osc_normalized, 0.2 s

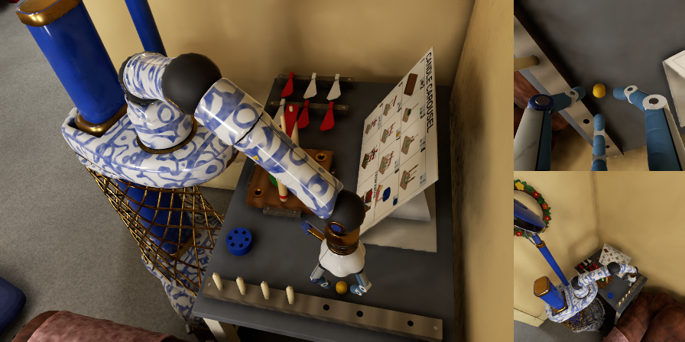R 592 -108 836, 0 0 -100, 68 74 0, 49, tips 0 -33 147, 28 16 146, -28 16 146. Base. Camera 758 -490 1694, -43 49 -75, 84 52 -14

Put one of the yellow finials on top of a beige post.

[0.000, -0.002, -0.071, 0.000, 0.000, 0.000, 0.36, 0.000, 0.025, 0.000, -0.015, -0.008, -0.001, 0.022, -0.007, -0.001, 0.000, 0.000, 0.000]
